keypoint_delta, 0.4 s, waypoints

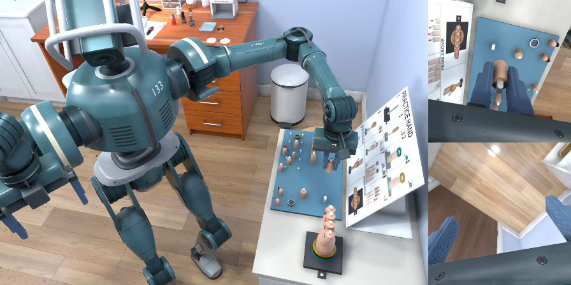R -366 547 389, 0 100 0, 81 0 59, 110. L 255 803 686, -1 100 0, -96 0 26, 17. Base. Camera 1036, -7 70 71, 99 10 0

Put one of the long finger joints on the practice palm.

R500499500 L487488406507500497495499501 B500500500
